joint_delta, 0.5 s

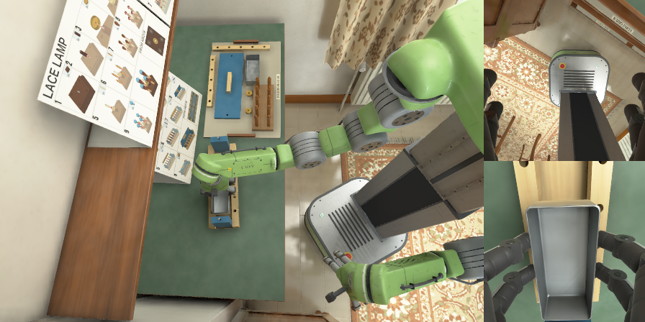R joints 17 12 42 50 134 129 -38, 578 -342 102, 0 0 -100, -90 43 0, 56, tips 19 -36 146, 18 36 146, -18 36 147, -18 -36 146. L joints -16 -57 97 79 105 164 -148, 373 118 221, 0 0 -100, 0 -100 0, 126, tips 18 74 147, 18 -74 147, -18 -74 147, -18 74 147. Torso joints 792. Base. Camera 559 -8 1213, -9 -33 -94, -88 46 -8

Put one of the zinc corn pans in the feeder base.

R482509463506528458544485t500514497i500480496m500479495r500520496 L500499500501500500500500 B500500500
